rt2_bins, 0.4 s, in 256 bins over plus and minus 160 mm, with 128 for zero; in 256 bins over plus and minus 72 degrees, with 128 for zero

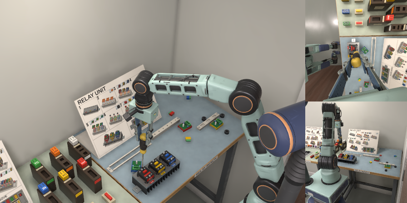R 490 223 275, -1 -2 -100, 94 35 -1, 31. Base. Camera -337 883 1382, 58 -49 -65, -62 -78 4

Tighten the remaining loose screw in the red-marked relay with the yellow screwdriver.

0 131 129 128 128 128 208 214 128 128 128
